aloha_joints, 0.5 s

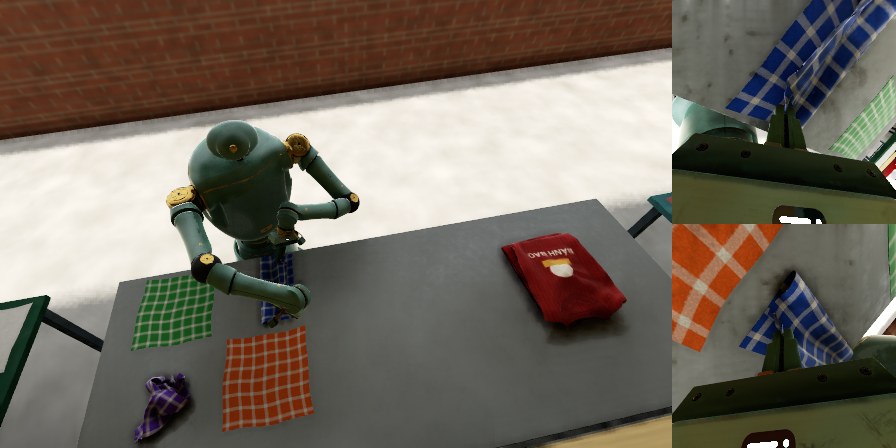R joints 107 14 -110 59 -110 125 59, 550 -154 841, -44 -15 -89, -76 -45 46, 2. L joints 69 19 -72 130 90 -108 135, 358 -46 844, 10 -45 -89, 1 -89 45, 2. Torso joints 213. Base. Camera 1094 -266 1955, -51 35 -78, 61 79 -4
[1.206, 0.324, -1.262, 2.269, 1.570, -1.883, 2.359, 0.02, 1.867, 0.244, -1.927, 1.032, -1.921, 2.179, 1.034, 0.02, 0.213, 0.000, 0.000, 0.000]

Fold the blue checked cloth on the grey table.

[1.011, 0.426, -1.197, 2.333, 1.339, -1.737, 2.395, 0.00, 1.800, 0.072, -2.039, 0.714, -1.916, 2.337, 1.009, 0.00, 0.213, 0.000, 0.000, 0.000]
